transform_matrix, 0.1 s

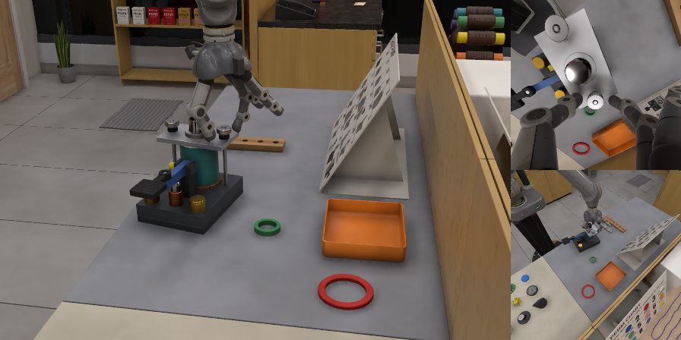R 591 264 176, 1 1 -100, 67 74 2, 46, tips 0 -36 176, 30 122 159, 0 33 178, -30 122 160. Base. Camera 812 -893 625, -12 90 -42, 99 13 -2
matrix: -0.741 0.672 0.010 0.591 0.672 0.741 0.013 0.264 0.001 0.016 -1.000 0.176; gripper: 0.046; thumb: 0.000 -0.036 0.176; index: 0.030 0.122 0.159; middle: 0.000 0.033 0.178; ring: -0.030 0.122 0.160
base: 0.000 0.000 0.000

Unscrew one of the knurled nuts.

matrix: -0.741 0.671 0.010 0.591 0.671 0.741 0.013 0.264 0.001 0.017 -1.000 0.176; gripper: 0.036; thumb: 0.000 -0.031 0.176; index: 0.030 0.124 0.157; middle: 0.000 0.028 0.178; ring: -0.030 0.125 0.157
